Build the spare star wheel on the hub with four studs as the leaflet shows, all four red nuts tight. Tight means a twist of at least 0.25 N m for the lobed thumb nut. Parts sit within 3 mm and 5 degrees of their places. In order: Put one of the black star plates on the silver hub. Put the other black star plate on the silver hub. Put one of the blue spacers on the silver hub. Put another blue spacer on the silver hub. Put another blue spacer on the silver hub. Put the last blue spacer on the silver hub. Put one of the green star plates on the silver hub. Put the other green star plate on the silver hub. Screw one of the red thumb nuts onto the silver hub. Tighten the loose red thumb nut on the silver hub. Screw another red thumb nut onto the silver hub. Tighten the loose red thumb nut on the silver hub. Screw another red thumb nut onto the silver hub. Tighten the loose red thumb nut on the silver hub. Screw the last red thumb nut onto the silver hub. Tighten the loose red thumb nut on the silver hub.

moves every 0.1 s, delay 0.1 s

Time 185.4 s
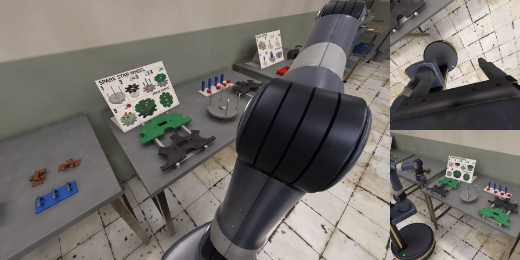C542 R572569350500600500589500547110e525526282 E473542

hold
R500498500
R500493500e500493500
R500486500e500485500
R500480500e500480500
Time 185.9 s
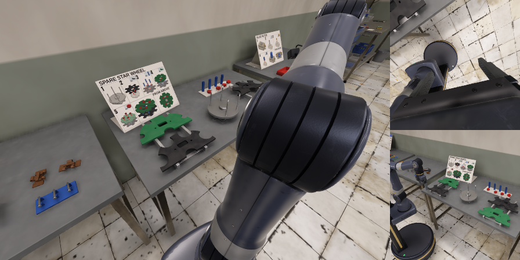C542 R572569350500600500588500547110e525527282 E473542

R500476500e500480501
R500475500e500480501
R500479500e500480500
R500479500e500480500
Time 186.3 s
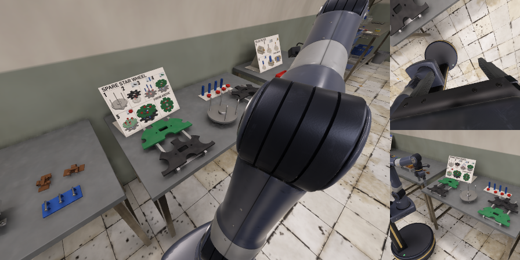C542 R572567350500600500588500547110e525526282 E473542

R500480500e500480500
R500480500e500480500
R499480500e500480500
R499479500e500480500
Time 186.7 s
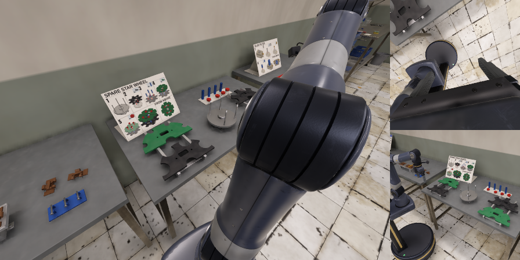C542 R572567350500600500588500547110e525526282 E473542

R500480500e500480500
R500481500e500480500
R500482500e500480500
R500484500e499480499
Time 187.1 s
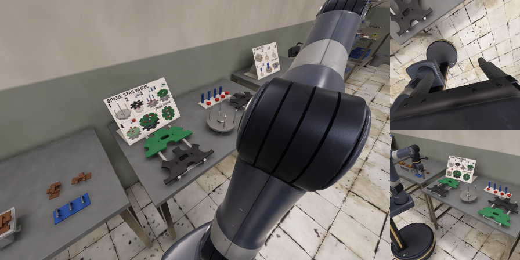C542 R572567350500600500588500547110e525526282 E473542

R500490499e499483499
hold
R500499500
hold
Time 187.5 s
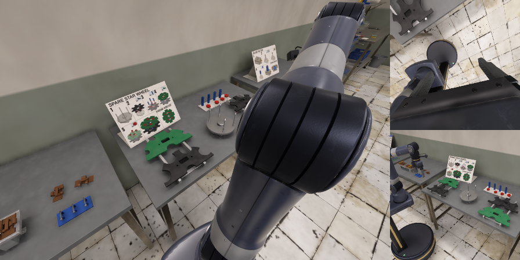C542 R572569350500600500588500547110e525526282 E473542

hold
hold
B501498500
B503493501
B505486503
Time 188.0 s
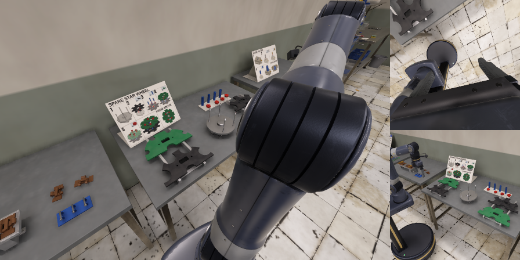C542 R572569350500600500588500547110e525526282 E473542

B507480504
B509474505
B511469507
B513463508
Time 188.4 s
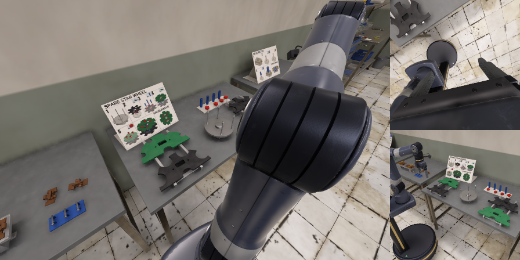C542 R572569350500600500588500547110e524526281 E473542

B515458508
B518453509
B519450510
B520446511
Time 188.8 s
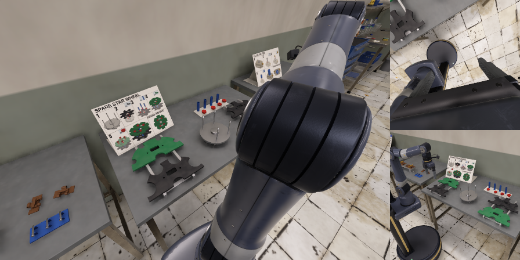C542 R572569350500600500588500547110e525526282 E473542

B521442512
B522439512
B523437513
B525435514
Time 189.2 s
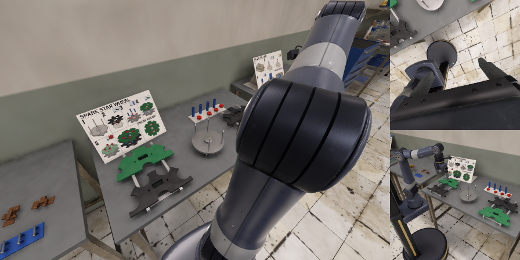C542 R572569350500600500588500547110e523526279 E473542

B525434514
B525432513
B525431513
B525433513
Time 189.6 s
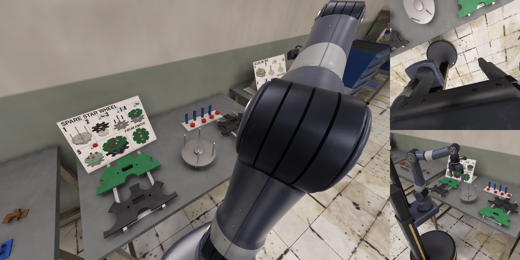C542 R572569350500600500588500547110e522526279 E473542

B524435513
B524435514
B523439513
B522441512
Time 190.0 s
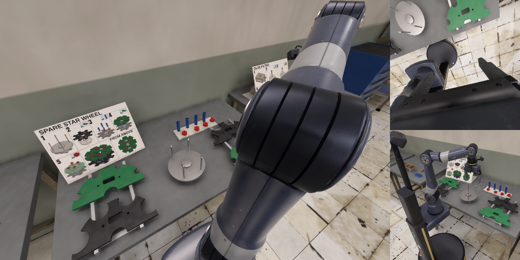C542 R572569350500600500588500547110e525526282 E473542

B521442511
B519447510
B518452510
B516456509
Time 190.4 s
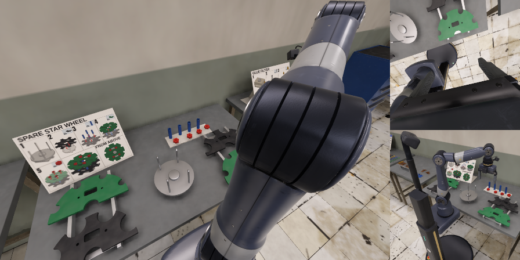C542 R572569350500600500588500547110e523526280 E473542

B515460508
B513465507
B511471506
B508477505
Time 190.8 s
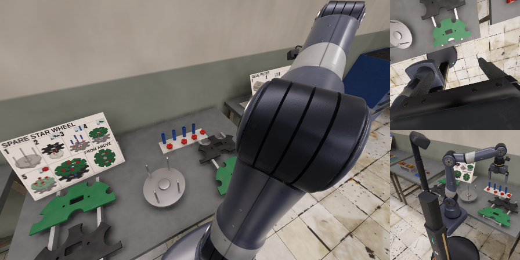C542 R572569350500600500588500547110e524526280 E473542

B506483504
B504489502
B502495501
hold
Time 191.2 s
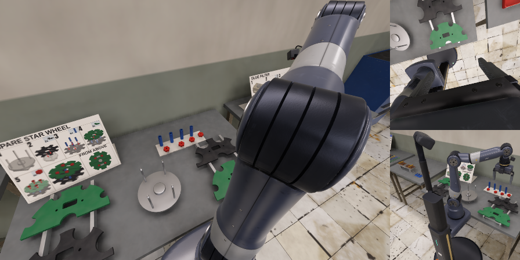C542 R572569350500600500588500547110e525526281 E473542

hold
hold
hold
E506503
E527513
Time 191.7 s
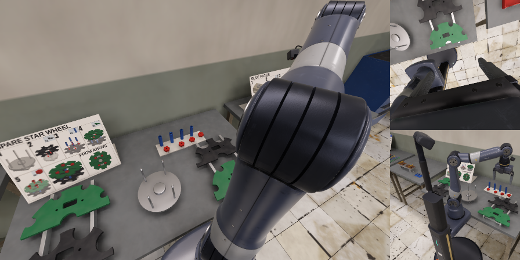C542 R572569350500600500589500546110e525526282 E473542

E556528
E580540
E584543
E566534
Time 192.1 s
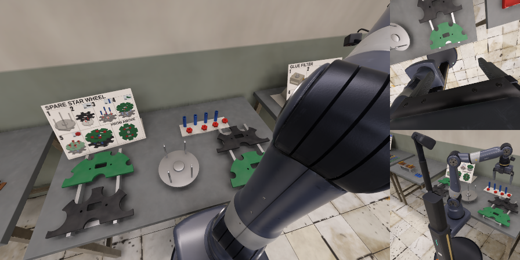C549 R598567331500600500597500524110e536524276 E487549

hold
hold
hold
hold
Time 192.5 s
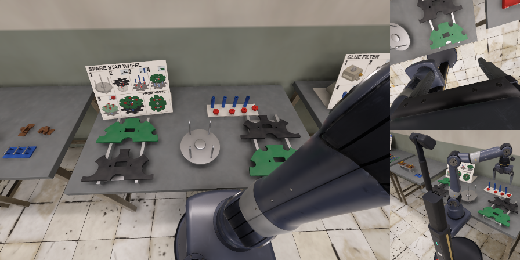C554 R614565313500600500600500506110e544522270 E497554

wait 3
R490505503500504500500
R479512507500510500477
R467518512500515500500
R460521514500518500500
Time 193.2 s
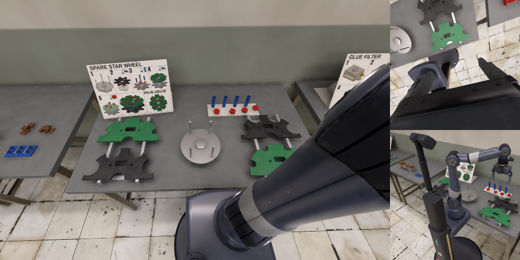C554 R608569315500600500600500496104e538522267 E497554

R456523515500519500500
R454525516500520500500
R454526516501521501500
R455525516501521501500
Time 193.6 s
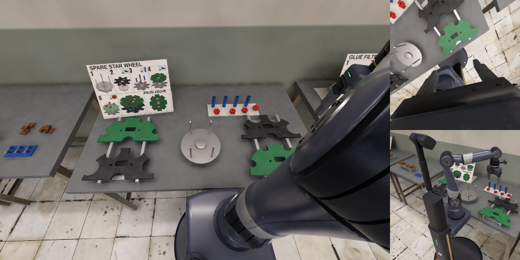C554 R589580322501600500594499467087e531522259 E497554

R455525516500521501500
R454526516500521501500
R454526516501521500500
R454525517501520500500
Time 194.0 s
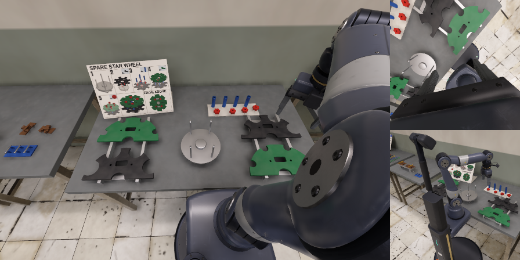C554 R571590328500600499581499442087e530523255 E497554

R454525517500520501500
R455525516500521501500
R455526516501521501500
R455525517501521501500
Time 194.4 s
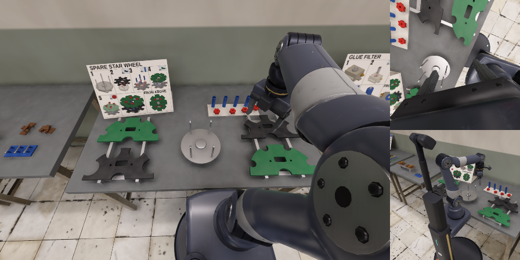C554 R551601335501600499559499419087e534523255 E497554

R455525517501521501500
R455526516500520501500
R456527516500520501500
R458527516501519501500
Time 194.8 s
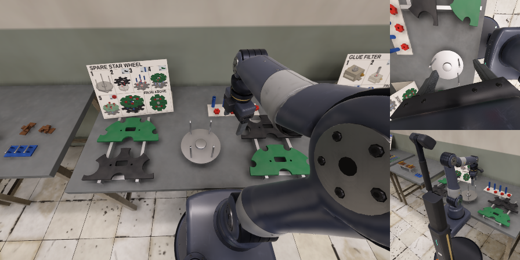C554 R528614342501600499527499404087e536522267 E497554

R464526514501516501500
R473522510501512501500
R485515506500508501500
R494508503
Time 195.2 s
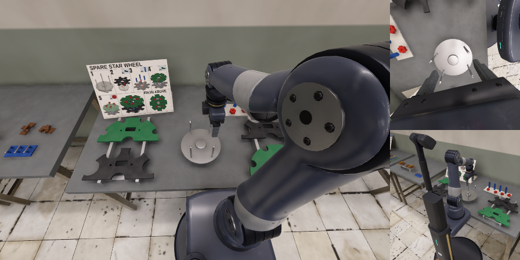C554 R515624347501600500507500400087e534523276 E497554

hold
hold
R501500500
hold
hold
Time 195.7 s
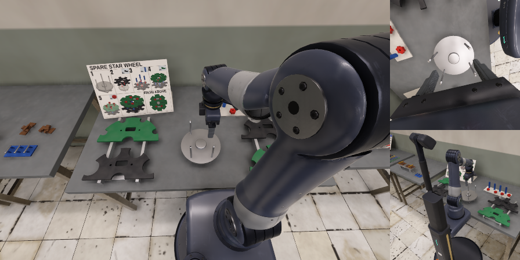C554 R514626347500600500504500400087e533523279 E497554

hold
hold
R501499499
hold
hold
R501500500
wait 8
R489503499
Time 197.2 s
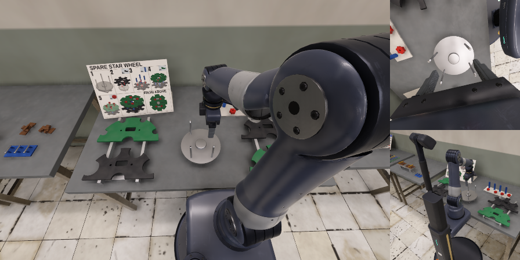C554 R514626347500600500504500400087e533523279 E497554

R477507498
R465511497
R455513497
R450515496
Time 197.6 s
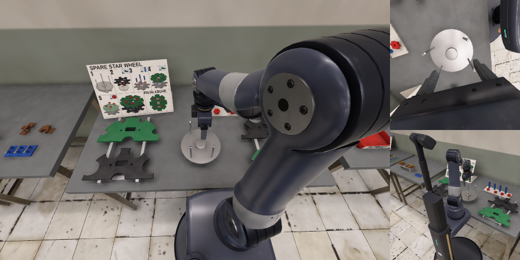C554 R502630346500600500504500400087e528524284 E497554

R449516496
R449515496
R448516496
R448516496
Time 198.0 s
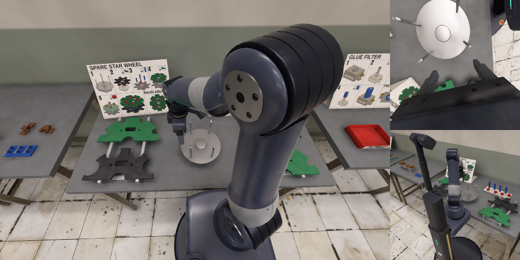C554 R482636345501600500504500400087e520527290 E497554

R448516496
R448515496
R449515496
R450515496
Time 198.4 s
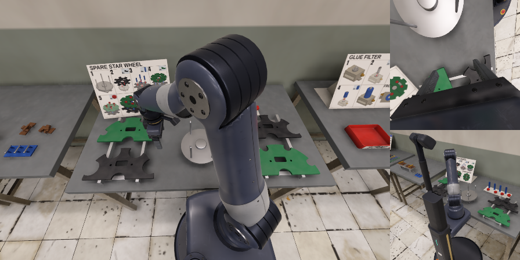C554 R459643343501600500504500400087e506533296 E497554

R449516497
R448516497
R448516496
R450516496
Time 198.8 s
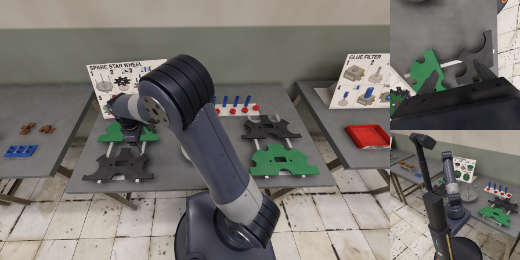C554 R436650341500600500504500400087e491542300 E497554

R452517497
R460517497
R470516498
R484512499
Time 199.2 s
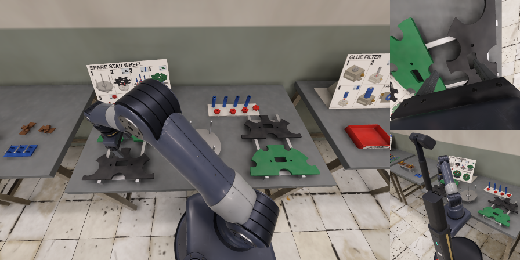C554 R415658339501600500504499400087e477555303 E497554

R495507499
hold
hold
hold
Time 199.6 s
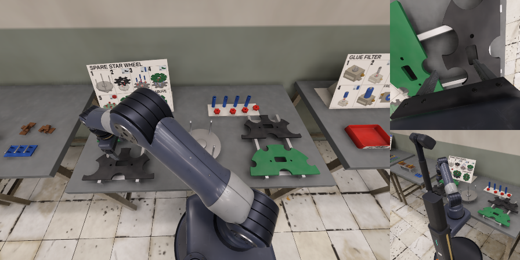C554 R410662339500600500504500400087e473559303 E497554

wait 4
R501507499
R500514498
R500518497
R501519498
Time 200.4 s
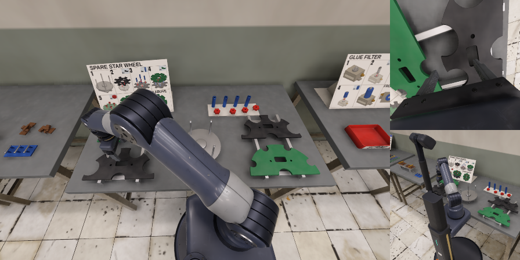C554 R410665339500600500504500400087e472561304 E497554

R502517499
R501512499
R501506499
hold
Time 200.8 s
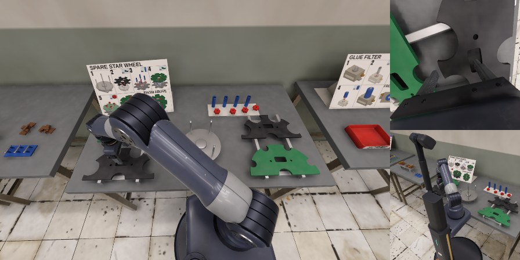C554 R410672338500600500504500400087e470565305 E497554

hold
R500498500500500500460
R500499500500500500460
R501499500500500500460
